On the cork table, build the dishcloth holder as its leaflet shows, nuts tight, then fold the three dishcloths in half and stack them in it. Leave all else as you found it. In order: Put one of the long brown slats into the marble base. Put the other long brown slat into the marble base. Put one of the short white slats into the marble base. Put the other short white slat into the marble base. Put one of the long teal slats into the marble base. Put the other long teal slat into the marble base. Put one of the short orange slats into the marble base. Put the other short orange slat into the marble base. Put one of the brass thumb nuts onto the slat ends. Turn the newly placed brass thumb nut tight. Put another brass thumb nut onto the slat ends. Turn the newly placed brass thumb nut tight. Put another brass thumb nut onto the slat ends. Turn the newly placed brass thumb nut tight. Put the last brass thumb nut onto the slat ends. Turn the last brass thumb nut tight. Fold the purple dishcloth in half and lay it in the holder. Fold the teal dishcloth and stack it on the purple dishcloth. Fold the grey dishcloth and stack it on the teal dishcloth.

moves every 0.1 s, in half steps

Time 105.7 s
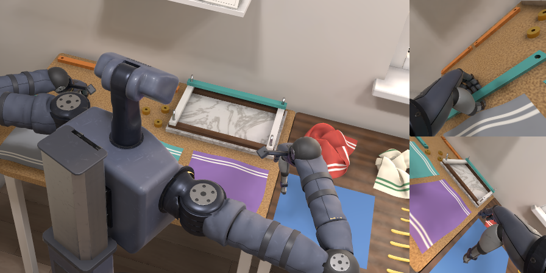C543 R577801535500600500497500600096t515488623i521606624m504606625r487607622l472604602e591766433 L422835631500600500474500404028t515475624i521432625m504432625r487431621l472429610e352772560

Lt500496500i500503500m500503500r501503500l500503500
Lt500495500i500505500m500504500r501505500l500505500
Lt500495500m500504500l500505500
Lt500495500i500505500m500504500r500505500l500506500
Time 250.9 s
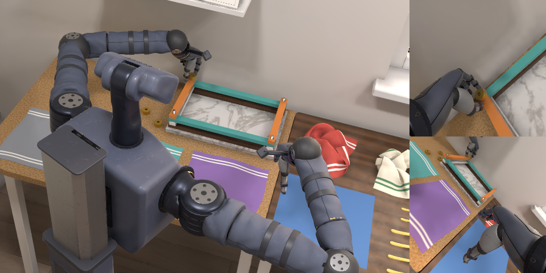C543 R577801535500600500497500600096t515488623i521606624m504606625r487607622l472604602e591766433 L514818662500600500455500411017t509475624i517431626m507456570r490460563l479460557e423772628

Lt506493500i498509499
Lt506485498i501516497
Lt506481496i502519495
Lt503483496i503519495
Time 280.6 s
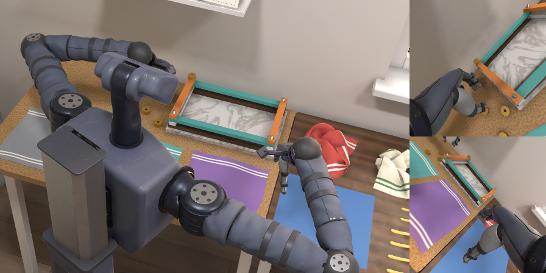C543 R577801535500600500497500600096t515488623i521606624m504606625r487607622l472604602e591767433 L489810630500600500448500415037t515479624i524427625m506427625r490460566l478461560e397770620

L483502479
hold
L500500497
hold
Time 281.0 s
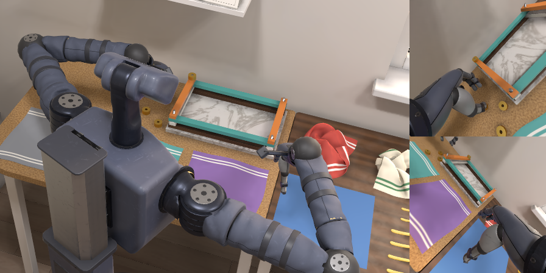C543 R577801535500600500497500600096t515488623i521606624m504606625r487607622l472604602e591767433 L488810628500600500448500415037t515479624i524427625m506427625r490460566l478461560e395770619

hold
hold
Lt500505501i499494502m500506497
Lt500516502i497482502m499521483
Lt500526500i494474500m499526466
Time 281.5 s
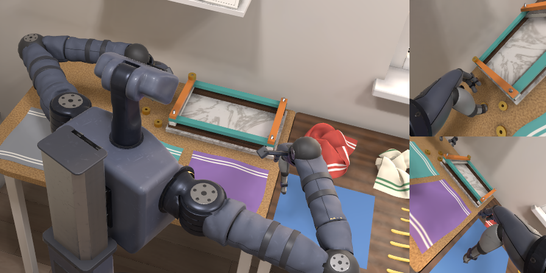C543 R577801535500600500497500600096t515488623i521606624m504606625r487607622l472604602e591767433 L488810628500600500448500415046t515489626i522415628m506442615r490460566l478461560e395770619

Lt500527498i493475497m500520459
Lt500519497i494485496m501509467
Lm501503486
Li499497499m500502493
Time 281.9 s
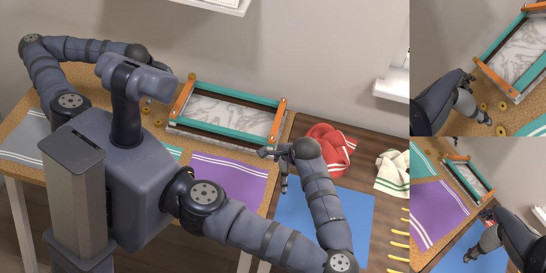C543 R577801535500600500497500600096t515488623i521606624m504606625r487607622l472604602e591767433 L488810628500600500448500415069t515512623i515398625m506456578r490460566l478461560e395770619

Lm500500497
hold
hold
hold
L500504497500502500500t500488502i499507502
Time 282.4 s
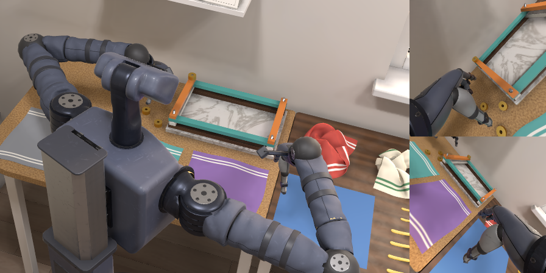C543 R577801535500600500497500600096t515488623i521606624m504606625r487607622l472604602e591767433 L488810628500600500448500415071t515512623i515395624m506456575r490460566l478461560e395770619

L499508494t500483502i499511502
L497512490500504500500t500485501i500511501
L498516486500504500500t500490500i500511500
L500518484500504500500t500490499i500509499
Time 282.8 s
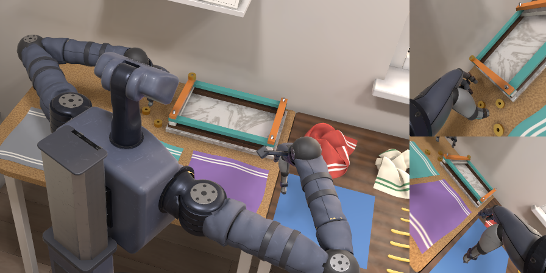C543 R577801535500600500497500600096t515488623i521606624m504606625r487607622l472604602e591767433 L488813625500600500445500416046t515494625i515410626m506456575r490460566l478461560e394770619

L501520483500506500500t500487500i500511500
L499522482500506500500t500488500i500511500
L499524482501506498500t500491500i500512500
L500524484501506498500t501492499i501510499m500500499l501500499
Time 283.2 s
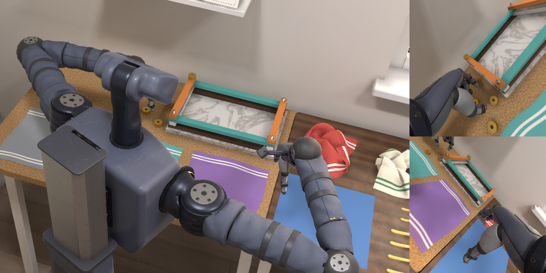C543 R577801535500600500497500600096t515488623i521606624m504606625r487607622l472604602e591767433 L488818622500600501442501419026t515481624i515423625m506456575r490460566l478461560e394772618

L498524486500506500500t500501500i500502500l501500500
L500526490t500497499i500506499
L501528493500502500500t501483496i502520496m500500498r500500498l500499498
L501528496t500495499i500506499m500501500r500501500l500499500e502500501
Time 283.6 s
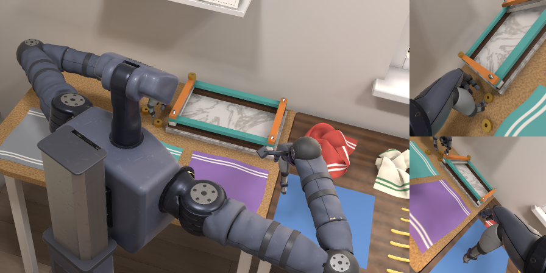C543 R577801535500600500497500600096t515488623i521606624m504606625r487607622l472604602e591767433 L488824620500600500439500420010t516471623i516437623m506456573r490460565l479461558e393774618

L500528497t500504501i500495501m500500501r500500501l500500501
L500524500
L498522499i499493501
L498516499
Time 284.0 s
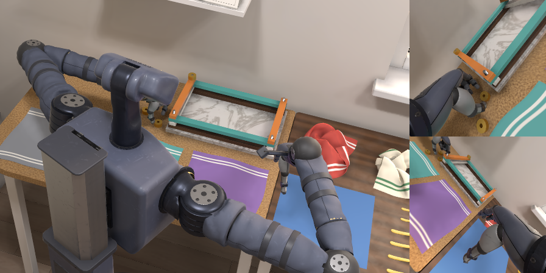C543 R577801535500600500497500600096t515488623i521606624m504606625r487607622l472604602e591767433 L488830619500600500439500420023t515479624i515427625m506456574r490460566l479461560e394775618

L500510500
L500506500
hold
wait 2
L500502500
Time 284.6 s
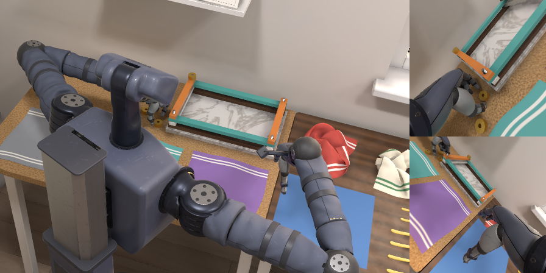C543 R577801535500600500497500600096t515488623i521606624m504606625r487607622l472604602e591767433 L488831619500600500440500420023t515480624i515427625m506456574r490460566l479461560e394775618

L500506500
L500510500
L500510500
L500508500
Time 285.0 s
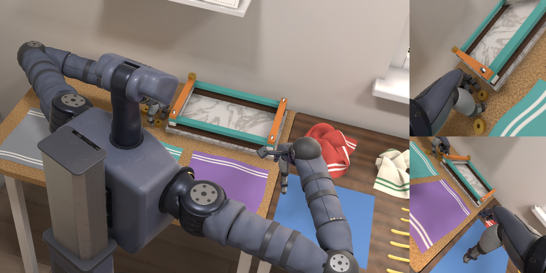C543 R577801535500600500497500600096t515488623i521606624m504606625r487607622l472604602e591767433 L488832619500600500439501420023t515480624i515427625m506456574r490460566l479461560e394776618

L500508500
L500508500
L500508500
L500506500
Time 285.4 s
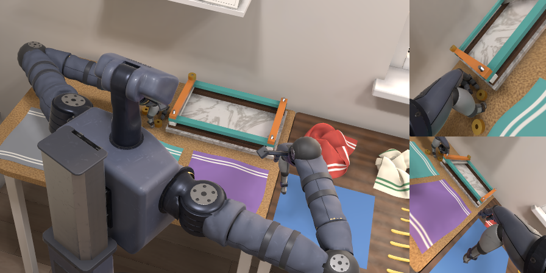C543 R577801535500600500497500600096t515488623i521606624m504606625r487607622l472604602e591767433 L488834619500600500439500420023t515480624i515427625m506456574r490460566l479461560e394776618

L500506500
hold
L500502500
L500502500
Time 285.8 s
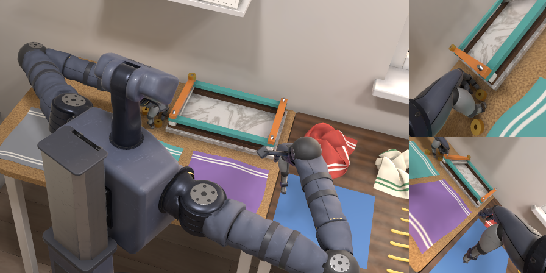C543 R577801535500600500497500600096t515488623i521606624m504606625r487607622l472604602e591767433 L488835619500600500439500420023t515480624i515427625m506456574r490460566l479461560e394777618

hold
hold
hold
Lt500494500i500504500
hold
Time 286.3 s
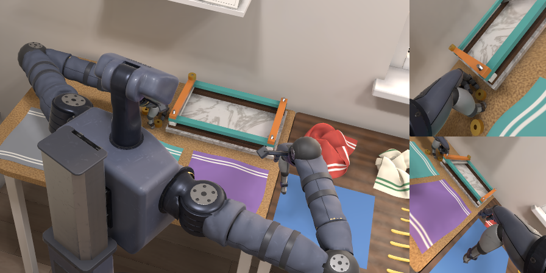C543 R577801535500600500497500600096t515488623i521606624m504606625r487607622l472604602e591767433 L488835619500600500439500420020t515477624i515428625m506456574r490460566l479461560e394777618

Li500504500
Lt500496500i500504500
Lt500496500i500504500
Lt500496500i500504500
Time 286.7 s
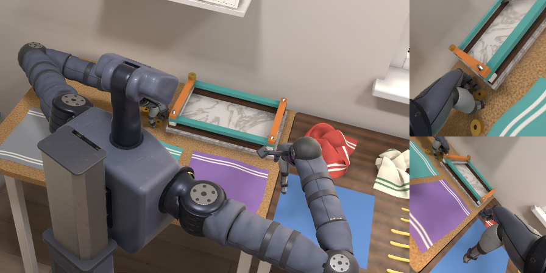C543 R577801535500600500497500600096t515488623i521606624m504606625r487607622l472604602e591767433 L488835619500600500439500420012t515472625i515433625m506456574r490460566l479461560e394777618

Lt500496500i500504500
Lt500498499i500502499
Lt500492498i501507498m500500498r500500498l500500498
Lt501487496i502512496m500500497r500500497l501500497
Lt501486496i502513496
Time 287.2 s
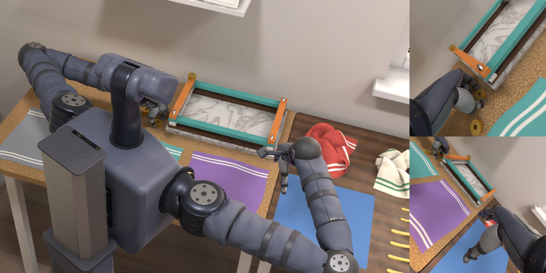C543 R577801535500600500497500600096t515488623i521606624m504606625r487607622l472604602e591767433 L488835619500600500439500420010t515470624i516434625m506456573r490460565l479461558e394777618

Lm500500497r500500497l501499497
Lm500500497r500500497
Lm500500497l500500498
Lm500500497r500500497l500500498
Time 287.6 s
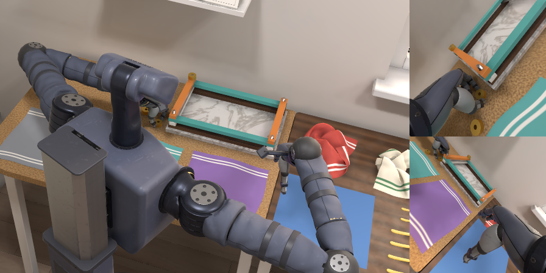C543 R577801535500600500497500600096t515488623i521606624m504606625r487607622l472604602e591767433 L488835619500600500440500420010t515470624i516434625m506456569r490460561l479460555e394777618

L500494500
L500484500m500500497r500499497l500499498
L498472499
L498460499m500500497r500499498l500499498
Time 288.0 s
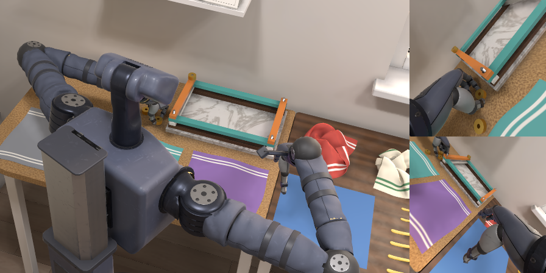C543 R577801535500600500497500600096t515488623i521606624m504606625r487607622l472604602e591767433 L488831619500600500440500420010t515470624i516434625m506456565r490459558l478460553e394776618

L500448500
L500440500m500499498r500499498l500499498
L501436498
L503436500
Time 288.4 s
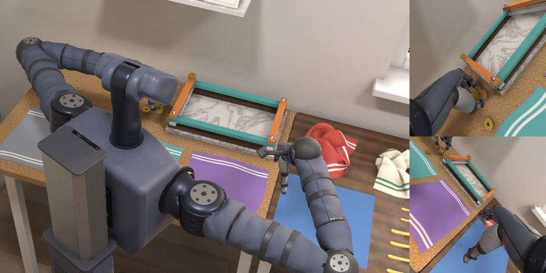C543 R577801535500600500497500600096t515488623i521606624m504606625r487607622l472604602e591767433 L488818619500600501440501420010t515470624i516434625m506455563r490458556l478458551e393772618

L514444496r499499499
L532456489499500502500
L544470484499498502500e559486529
L546484483
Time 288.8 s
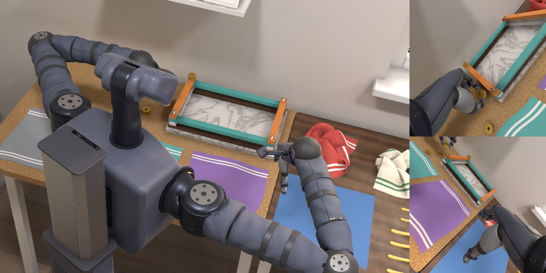C543 R577801535500600500497500600096t515488623i521606624m504606625r487607622l472604602e591767433 L495809617500600500440500420010t515470624i516434625m506455563r489458556l478458551e401769622

L538494484
L527498488
L516500492
hold
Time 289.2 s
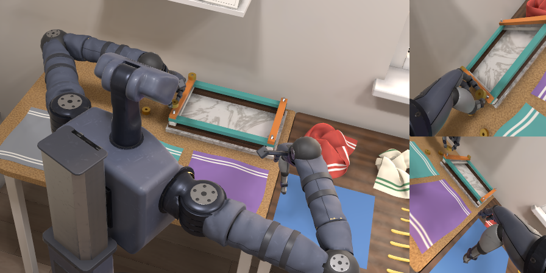C543 R577801535500600500497500600096t515488623i521606624m504606625r487607622l472604602e591767433 L500809615500600500440500420010t515470624i516434625m506455563r489458556l478458551e410769625

hold
L500500500
hold
L500502500
L500506500
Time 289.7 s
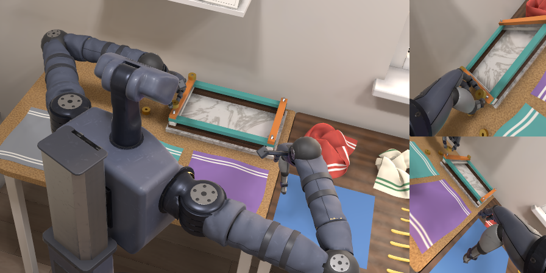C543 R577801535500600500497500600096t515488623i521606624m504606625r487607622l472604602e591767433 L500809615500600500440500420010t515470624i516434625m506455563r489458556l478458551e410769625

L500510500
L500510500
L500510500
L500510500
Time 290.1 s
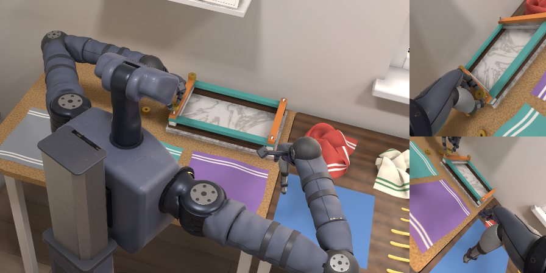C543 R577801535500600500497500600096t515488623i521606624m504606625r487607622l472604602e591767433 L500812615500600500440500420010t515470624i516434625m506455563r489458556l478458551e410770625

L500510500
L500510500
L498510499
L498510499
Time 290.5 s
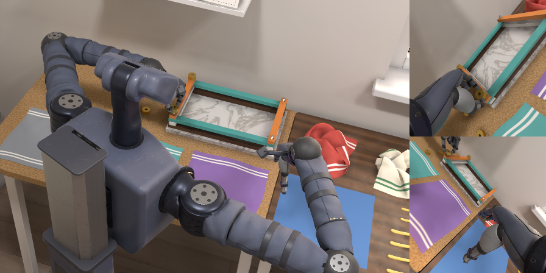C543 R577801535500600500497500600096t515488623i521606624m504606625r487607622l472604602e591767433 L500814615500600500440500420010t515470624i516434625m506455563r489458556l478458551e410771625

L500508500
L500506500
L500506500
hold
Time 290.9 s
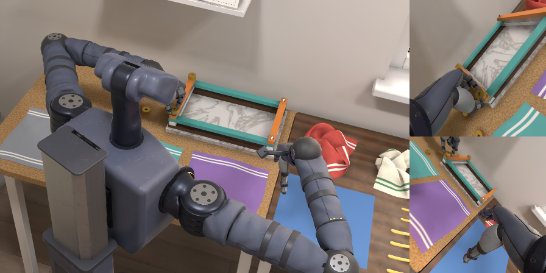C543 R577801535500600500497500600096t515488623i521606624m504606625r487607622l472604602e591767433 L500816615500600500440500420010t515470624i516434625m506455563r489458556l478458551e410772625

L500504500
L500504500
Lt502487496i501512497r500499500
L502504501
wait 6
Lt500492498i501507498m500500501r500500501l500500501
Lt500504500i500496500m500500502r500501502l500501502
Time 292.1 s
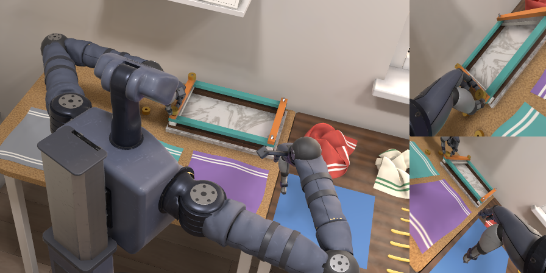C543 R577801535500600500497500600096t515488623i521606624m504606625r487607622l472604602e591767433 L500816615500600500440500420011t515471624i515435625m506455563r490457556l478458551e410772625

Lt500505500i500495500m500500503
Lm500500503r500501502l501501502
Lm500500503r500500502
Lr500500502l501500502
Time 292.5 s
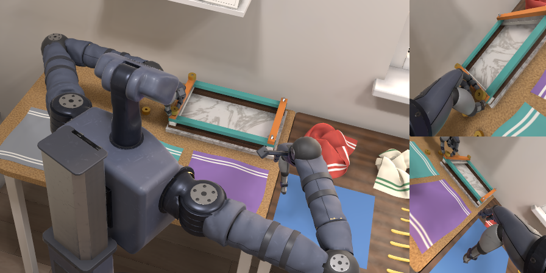C543 R577801535500600500497500600096t515488623i521606624m504606625r487607622l472604602e591767433 L501817615500600500440500420018t515475624i515430625m506455567r490458559l478460553e410773625

Lt500499500i500502500
Lt501493499i501507499m500500501r500500501
Lt501485497i501515497m500500501r500500501
Lt501481496i502518496l500500501
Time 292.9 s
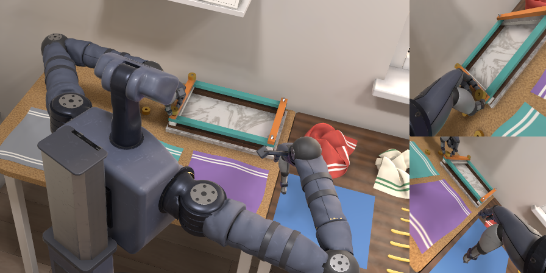C543 R577801535500600500497500600096t515488623i521606624m504606625r487607622l472604602e591767433 L501817615500600500440500420011t515471624i515435624m506456568r490458561l478459555e410773625

Lt497483496i502516496m500500501
Li503516495r500500501
L499500502t497483495i504516495m500500501
Lt498482495i505517494
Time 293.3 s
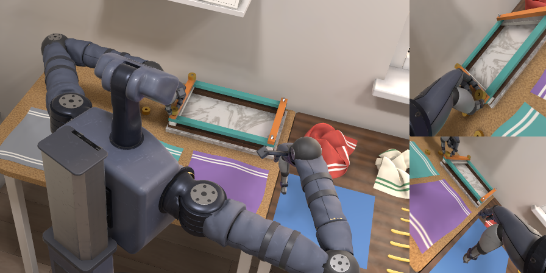C543 R577801535500600500497500600096t515488623i521606624m504606625r487607622l472604602e591767433 L501817615500600500440500420010t512471624i517435625m506456569r490458562l478460556e410772625

Lt498481495
Lt498480495i503517494m500500501
Lt500480496i502518495
Lt501479496
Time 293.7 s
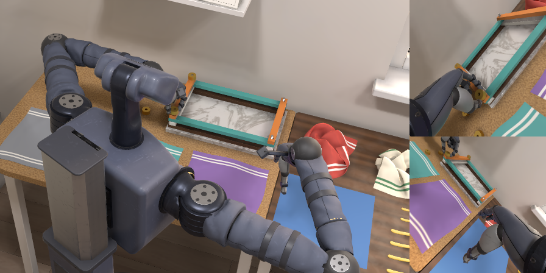C543 R577801535500600500497500600096t515488623i521606624m504606625r487607622l472604602e591767433 L501816615500600500440500420006t506468624i526438625m506456570r490458562l478460556e410772625

Li498518494
Lt496498500i503502500
Lt495501500i504499500
Lt495502500
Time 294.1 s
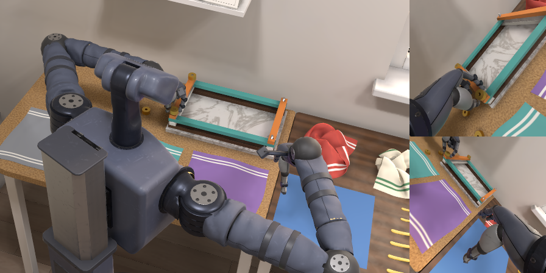C543 R577801535500600500497500600096t515488623i521606624m504606625r487607622l472604602e591767433 L500816615500600500440500420004t500466624i531439625m506456570r490458562l478460556e410772625

Lt500505500i499496500
Lt507507500i492493500
Lt514508500i487492500
Lt514506500i486495500
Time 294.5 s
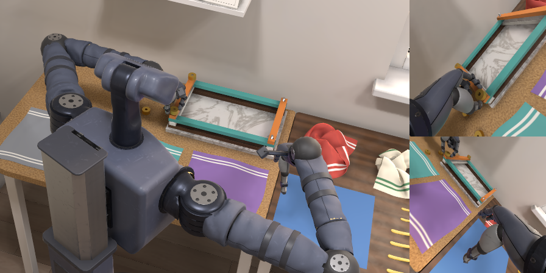C543 R577801535500600500497500600096t515488623i521606624m504606625r487607622l472604602e591767433 L500817615500600500440500420015t509473624i521431625m506456570r490458562l478460556e410772625

Lt510499499i492502499
Lt505489497i497511497
Lt502482496i501517496
Lt498483496i502517496
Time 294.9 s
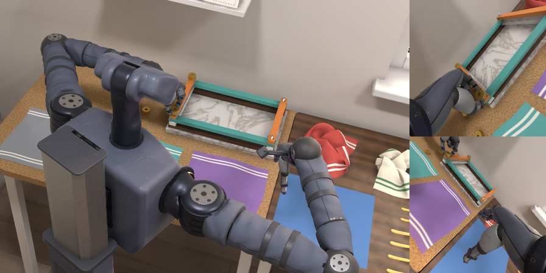C543 R577801535500600500497500600096t515488623i521606624m504606625r487607622l472604602e591767433 L500817615500600500440500420011t515471624i515435624m507456570r490458562l478460556e410773625

Li503516496
Lt498483495i504516495
Lt498482495i504517494
Li504517494
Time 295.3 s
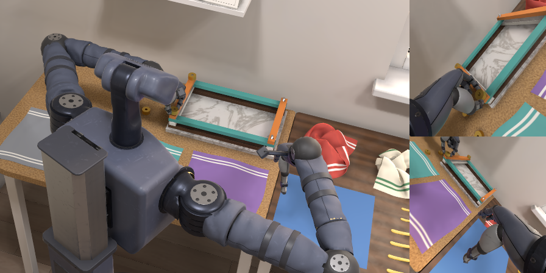C543 R577801535500600500497500600096t515488623i521606624m504606625r487607622l472604602e591767433 L501817615500600500440500420010t511470624i519436625m506456570r490458562l478460556e410772625

Lt499481495i503517494
Lt500480496i502518495
Lt501480496
Lt503480497i499518495
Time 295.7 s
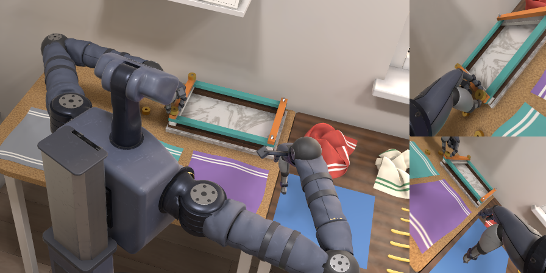C543 R577801535500600500497500600096t515488623i521606624m504606625r487607622l472604602e591767433 L501816615500600500440500420005t505467624i525437625m506456570r490458562l478460556e410772625

Lt496497500i504504499
Lt495499500i505502499
Lt495501499i505499499
Lt498503500i501497500
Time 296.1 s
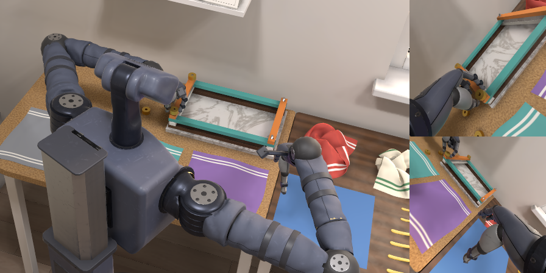C543 R577801535500600500497500600096t515488623i521606624m504606625r487607622l472604602e591767433 L500817615500600500440500420004t499466624i531439625m506456570r490458562l478460556e410772625

Lt504507500i495494500
Lt511508500i488493500
Lt515507500i486494500
Lt512502499i489499499
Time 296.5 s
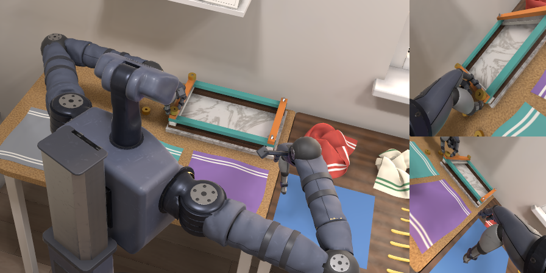C543 R577801535500600500497500600096t515488623i521606624m504606625r487607622l472604602e591767433 L500817615500600500440500420016t511474624i519431625m506456570r490458562l478460556e410772625

Lt507494498i495507498
Lt503485497i500515497
Lt502482496i502517496
Lt498483496i502516496
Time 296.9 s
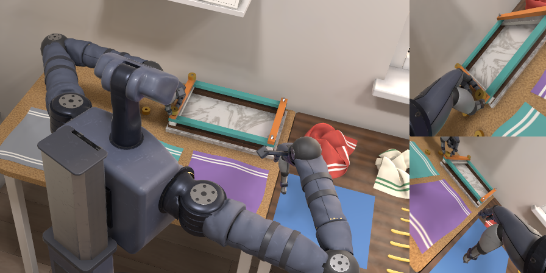C543 R577801535500600500497500600096t515488623i521606624m504606625r487607622l472604602e591767433 L500817615500600500440500420010t514471624i516435624m507456570r490458562l478460556e410772625

Li503516495
Lt498483495i504516495
Lt498482496i505517495
Lt498481496
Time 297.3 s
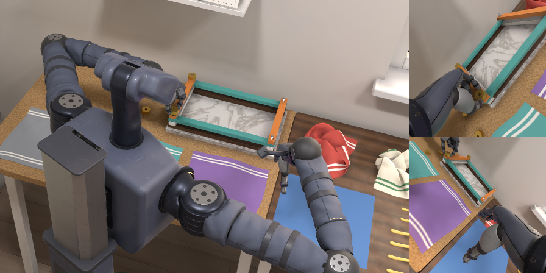C543 R577801535500600500497500600096t515488623i521606624m504606625r487607622l472604602e591767433 L500816615500600500440500420009t510470624i520436625m506456570r490458562l478460556e410772625

Lt499480496i502518495
Lt501480496i501518495
Lt503480496i500518494
Li498518494
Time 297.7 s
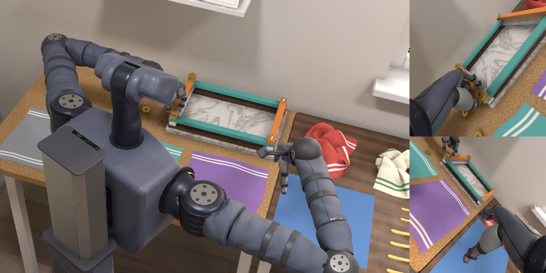C543 R577801535500600500497500600096t515488623i521606624m504606625r487607622l472604602e591767433 L501816615500600500440500420003t503466624i527439625m506456570r490458562l478460556e410772625

Lt496499500i503502500
Lt494502500i504499500
Lt496503500
Lt501506500i498495499
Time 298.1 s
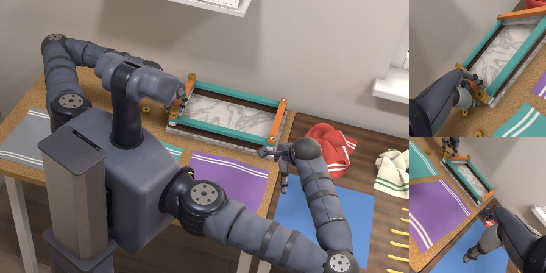C543 R577801535500600500497500600096t515488623i521606624m504606625r487607622l472604602e591767433 L500817615500600500440500420005t498467624i531438625m506456570r490458562l478460556e410772625

Lt509507500i491493500
Lt514507500i486493500
Lt514504500i488497500
L500500500t509497499i493504499
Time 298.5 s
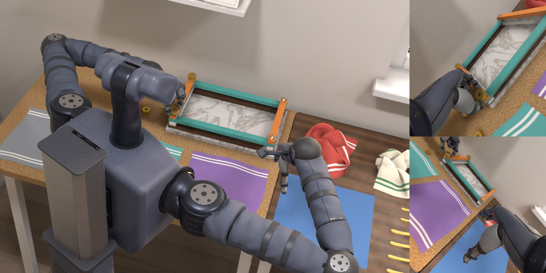C543 R577801535500600500497500600096t515488623i521606624m504606625r487607622l472604602e591767433 L500817615500600500440500420015t513474624i517431625m506456570r490458562l478460556e410772625

Lt504488497i498512497
Lt502482496i501517496
Lt498483495i502517495
Li503516495
Lt498483495i504516495
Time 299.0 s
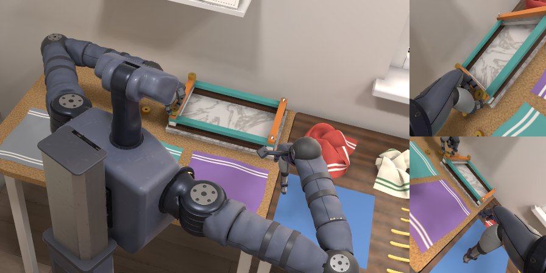C543 R577801535500600500497500600096t515488623i521606624m504606625r487607622l472604602e591767433 L500817615500600500440500420010t513471624i515435624m507456570r490458562l478460556e410773625

Lt498482495
Lt498481495i504517494
Lt499481496i503518495
Lt500480496i503518495
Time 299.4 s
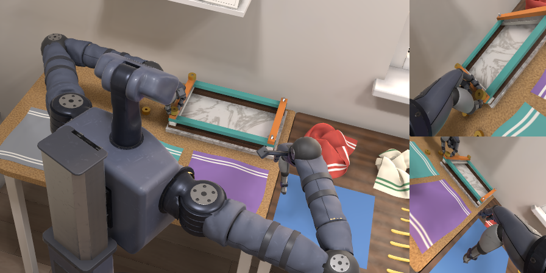C543 R577801535500600500497500600096t515488623i521606624m504606625r487607622l472604602e591767433 L501817615500600500440500420008t508469624i522436625m506456570r490458562l478460556e410773625

Lt502480496i501518494
Lt503480496i498518494
Lt496497500i502503500
Lt495501500i503500500
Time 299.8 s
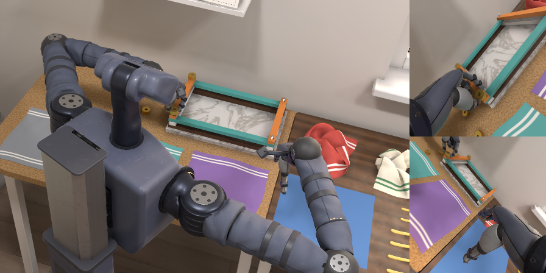C543 R577801535500600500497500600096t515488623i521606624m504606625r487607622l472604602e591767433 L501817615500600500440500420003t502465624i528438625m506456570r490458562l478460556e410772625

Lt495502500i504499500
Lt500504500i501497499
Lt506507500i494494500
Lt513508500i488493500
